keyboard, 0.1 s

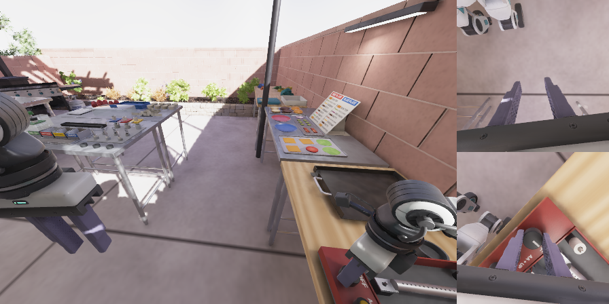R 302 458 163, 0 100 0, 87 0 48, 37. L -278 315 162, 0 100 0, -100 0 -3, 47. Base. Camera 1379, 0 52 85, 100 0 0

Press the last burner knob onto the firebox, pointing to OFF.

R> x35
